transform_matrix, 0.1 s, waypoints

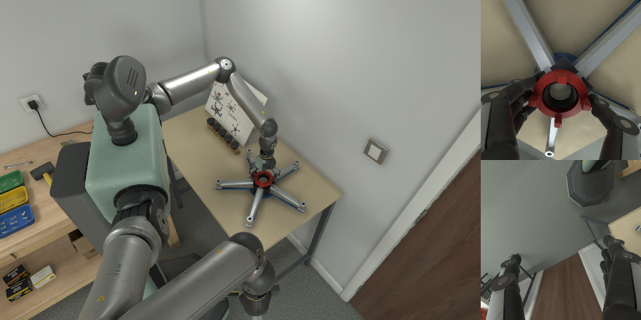R 307 -412 327, 0 0 -100, 10 100 0, 126, tips 0 -75 145, 23 74 147, 0 74 147, -23 74 147. L 526 190 86, -2 1 -100, 89 -46 -2, 87, tips 0 52 145, 23 -46 146, 0 -52 146, -23 -47 146. Base. Camera 226 -628 1165, 15 65 -74, 97 -23 -1
right matrix: -0.995 0.098 -0.002 0.307 0.098 0.995 0.003 -0.412 0.003 0.003 -1.000 0.327; gripper: 0.126; thumb: 0.000 -0.075 0.145; index: 0.023 0.074 0.147; middle: 0.000 0.074 0.147; ring: -0.023 0.074 0.147
left matrix: 0.463 0.886 -0.017 0.526 0.886 -0.463 0.006 0.190 -0.002 -0.018 -1.000 0.086; gripper: 0.087; thumb: 0.000 0.052 0.145; index: 0.023 -0.046 0.146; middle: 0.000 -0.052 0.146; ring: -0.023 -0.047 0.146
base: 0.000 0.000 0.000

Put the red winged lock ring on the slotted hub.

right matrix: -0.995 0.096 -0.002 0.307 0.096 0.995 -0.002 -0.412 0.002 -0.002 -1.000 0.327
left matrix: 0.457 0.889 -0.015 0.527 0.889 -0.457 0.003 0.188 -0.004 -0.015 -1.000 0.085; gripper: 0.109; thumb: 0.000 0.063 0.145; index: 0.023 -0.063 0.146; middle: 0.000 -0.065 0.146; ring: -0.023 -0.061 0.146
